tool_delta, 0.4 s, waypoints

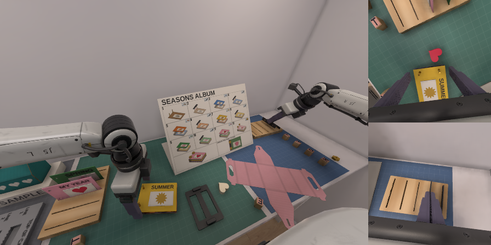R 484 405 583, -16 85 50, 95 0 31, 2. L -135 429 200, -1 100 -1, -3 1 100, 106. Base. Head -26 36. Camera 1264, 0 58 81, 100 0 0

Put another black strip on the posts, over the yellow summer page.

R550435391506495467498 L499505451500494505500 B500500500
